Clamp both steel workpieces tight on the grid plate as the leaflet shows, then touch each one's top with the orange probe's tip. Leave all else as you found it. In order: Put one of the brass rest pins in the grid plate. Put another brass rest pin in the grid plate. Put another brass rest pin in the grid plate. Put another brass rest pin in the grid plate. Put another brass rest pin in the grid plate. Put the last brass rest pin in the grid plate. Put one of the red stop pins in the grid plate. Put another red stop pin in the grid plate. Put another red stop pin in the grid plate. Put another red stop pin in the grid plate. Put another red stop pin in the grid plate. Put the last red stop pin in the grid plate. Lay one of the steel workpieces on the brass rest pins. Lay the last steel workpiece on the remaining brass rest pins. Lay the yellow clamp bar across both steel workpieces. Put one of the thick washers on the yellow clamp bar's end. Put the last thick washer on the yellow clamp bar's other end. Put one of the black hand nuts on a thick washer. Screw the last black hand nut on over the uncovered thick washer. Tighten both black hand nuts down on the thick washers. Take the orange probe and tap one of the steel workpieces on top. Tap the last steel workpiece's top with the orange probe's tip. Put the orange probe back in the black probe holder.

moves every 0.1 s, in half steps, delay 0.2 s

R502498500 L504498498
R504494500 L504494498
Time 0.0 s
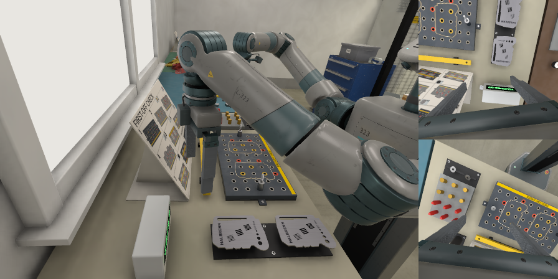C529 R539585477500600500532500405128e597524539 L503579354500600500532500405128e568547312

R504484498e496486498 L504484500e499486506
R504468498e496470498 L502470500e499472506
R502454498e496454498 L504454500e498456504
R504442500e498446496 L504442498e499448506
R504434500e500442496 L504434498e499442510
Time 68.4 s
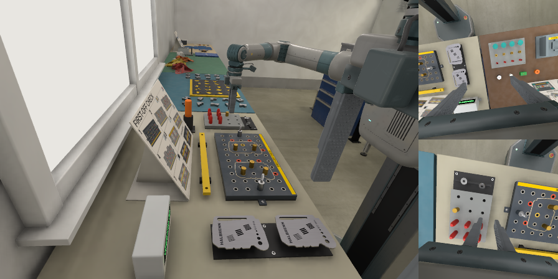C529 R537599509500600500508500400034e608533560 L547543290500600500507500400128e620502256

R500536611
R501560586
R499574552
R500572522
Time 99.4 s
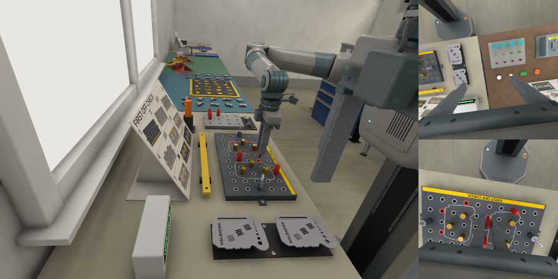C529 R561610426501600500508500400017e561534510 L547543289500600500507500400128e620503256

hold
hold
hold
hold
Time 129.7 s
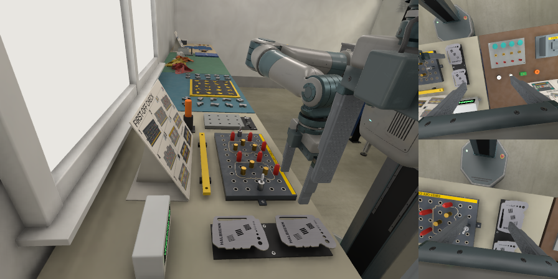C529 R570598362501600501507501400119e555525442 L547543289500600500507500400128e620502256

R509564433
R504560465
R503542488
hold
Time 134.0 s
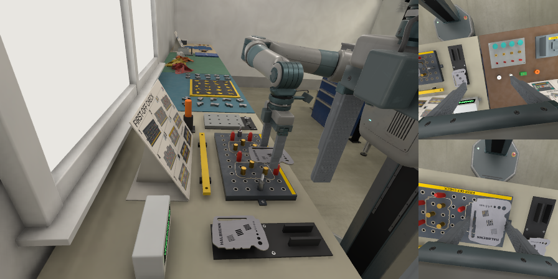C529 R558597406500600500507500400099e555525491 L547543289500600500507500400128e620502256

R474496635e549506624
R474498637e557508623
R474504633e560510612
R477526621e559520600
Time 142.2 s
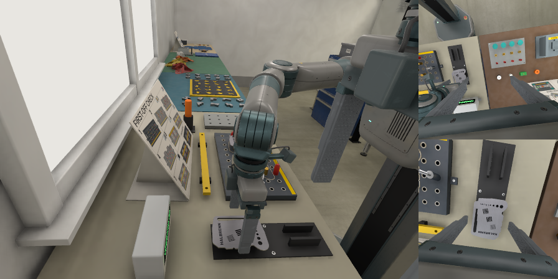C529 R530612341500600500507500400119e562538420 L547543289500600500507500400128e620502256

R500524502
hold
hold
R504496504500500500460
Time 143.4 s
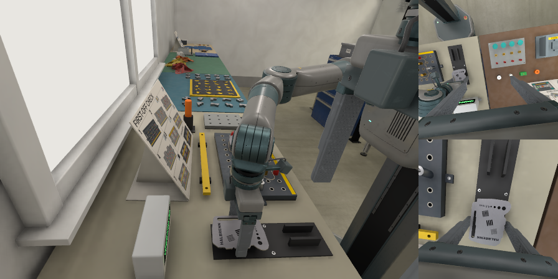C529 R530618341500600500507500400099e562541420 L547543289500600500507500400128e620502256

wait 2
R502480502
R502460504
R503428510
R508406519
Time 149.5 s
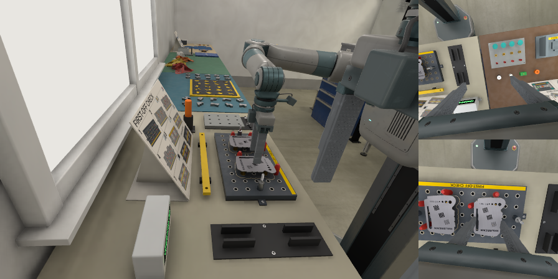C529 R551601411500600500491500400056e556527496 L547543289500600500507500400128e620502256

R475470511500546500500
R467474512500546500500
R461480514500544500500e502486502
R455484515500544500500e502486502
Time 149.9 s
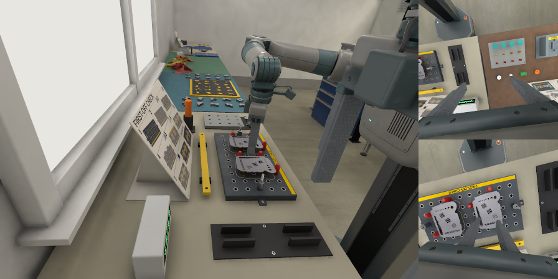C529 R546595412500600500464500407046e557524497 L547543289500600500507500400128e620502256

R452490517500544500500
R448494518500544500500
R446496520500544502500
R446498520500544502500
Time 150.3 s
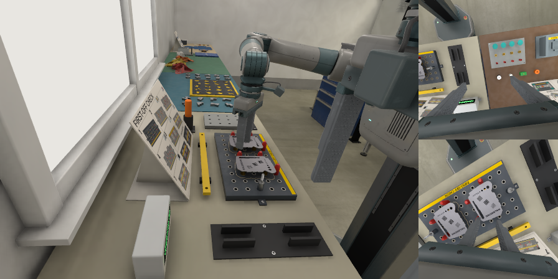C529 R538593414501600500440500420046e557522497 L547543289500600500507500400128e620502256

R446498518500544502500
R446498518500546502500
R444498518500544502500
R440498520500542500500
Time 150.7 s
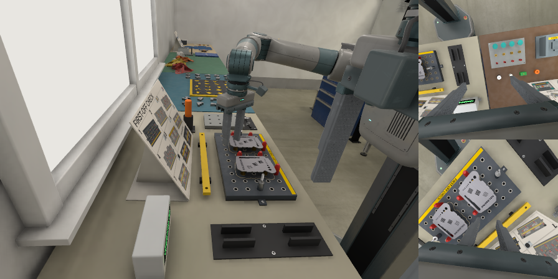C529 R527593417500600500420500440046e557522497 L547543289500600500507500400128e620502256

R432500523500542500500
R428500524500544502500
R434500521500544502500
R448500518500544502500
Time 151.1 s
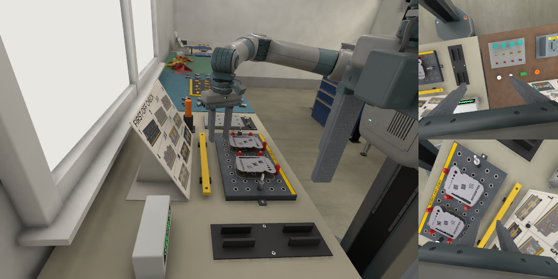C529 R515593421501600500407501463046e557523495 L547543289500600500507500400128e620502256

R465500514500540502500
R481498510500534502500
R492498505500522502500
hold
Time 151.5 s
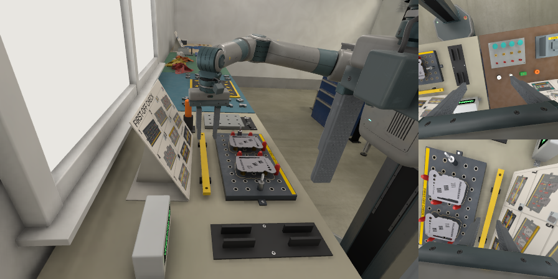C529 R507594423501600500401501488046e556524493 L547543289500600500507500400128e621502256

hold
hold
R501516506
R501538512e498520502
R502572518e499534506
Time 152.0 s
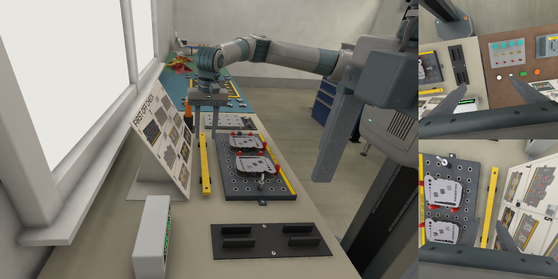C529 R507594423500600500400500492046e556524493 L547543289500600500507500400128e621502256

R500592522
R500598522
R502588516
R501570508
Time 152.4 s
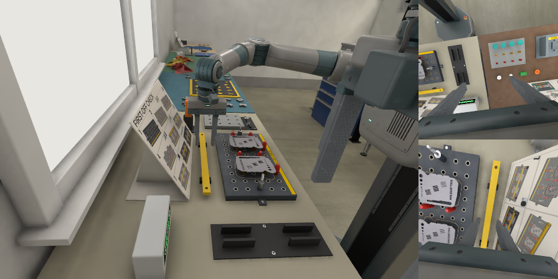C529 R507607426500600500400500492046e556531495 L547543289500600500507500400128e620502256

R502552504
R502530502
hold
hold
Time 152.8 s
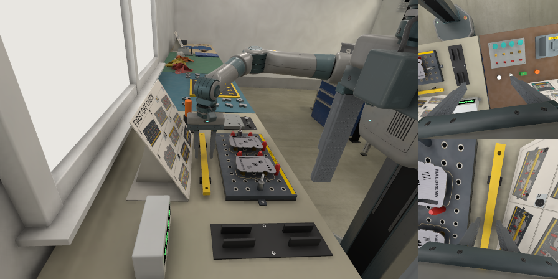C529 R507619427500600500400500492046e556537495 L547543289500600500507500400128e621502256

R502498502498500500460
R502498502498500500460
R502498502500500500463
hold
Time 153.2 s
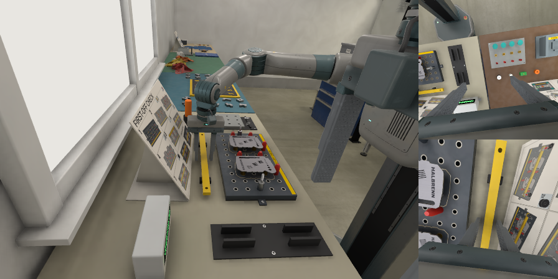C529 R507620427500600500400500492024e556537496 L547543289500600500507500400128e621502256

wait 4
R502498500
hold
hold
hold
R502480502
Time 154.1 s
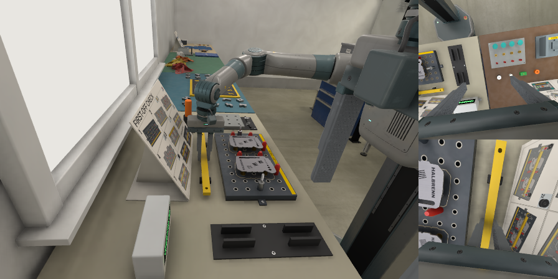C529 R507620427500600500400500492023e556537495 L547543289500600500507500400128e620502256

R504458502
R508422501
R521398504
R549396507
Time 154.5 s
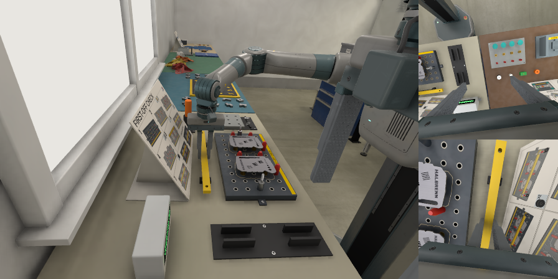C529 R507615427500600500400500492023e556534496 L546544289500600500507500400128e621502256

R579414508
R606446511
R622472511e521480550
R630490510e521486548
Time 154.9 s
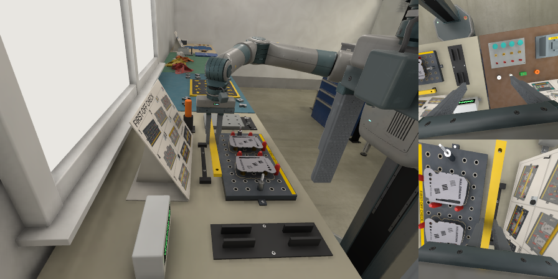C529 R519599428499600500400499492023e559525503 L547543289500600500507500400128e621502256

R632498510e521488544
R622502509
R608506509
R573514506
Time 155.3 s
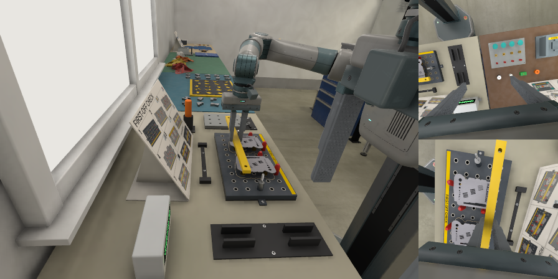C529 R541598429499600500400499492023e563523511 L547543289500600500507500400128e620502256

R543520504
hold
R506506501
hold
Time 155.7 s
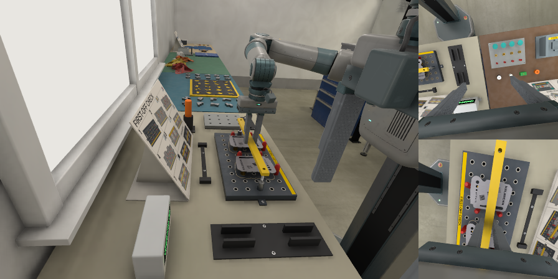C529 R550601430500600500400500492023e564524513 L547543289500600500507500400128e620502256

hold
hold
R502500504
R502502504
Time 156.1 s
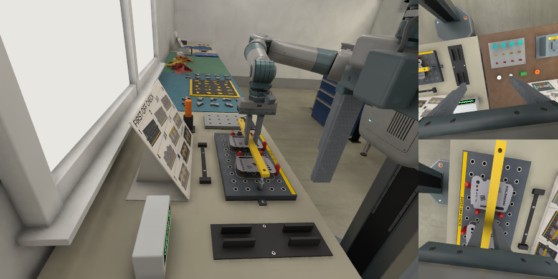C529 R550602430500600500400500492023e564524513 L547543289500600500507500400128e620502256

R502504504
R502504502
R502506502
R502510502
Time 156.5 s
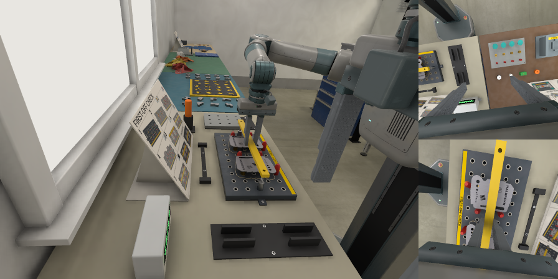C529 R550603430500600500400500492023e564525514 L547543289500600500507500400128e620502256

R502516502
R502520502
R502524502
R502524502
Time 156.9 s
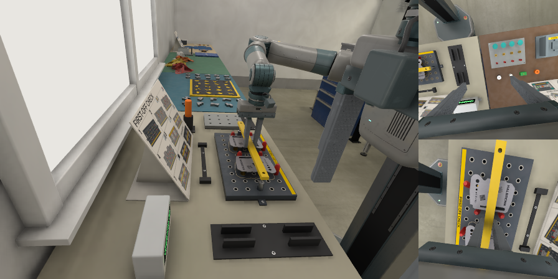C529 R550606430500600500400500492023e563527513 L547543289500600500507500400128e620502256

R502524502
R502520502
R502512502
R502504502
